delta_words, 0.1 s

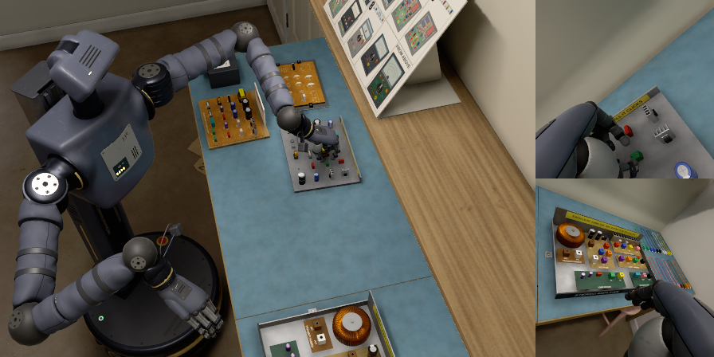R -232 1262 653, 0 100 0, 87 0 -50, 96, tips 15 -12 123, 21 106 124, 4 106 125, -13 107 122, -28 104 102. L 110 1442 1275, 6 100 1, -98 6 -18, 9, tips 14 -30 125, 15 -65 126, 6 -44 74, -10 -40 66, -21 -39 60. Base. Camera 1486, -4 77 64, 100 6 0

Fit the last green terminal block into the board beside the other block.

R right 0 L left 1 down 3 near 1 close 1t500500500i500500500m500500500r500500500l500500500
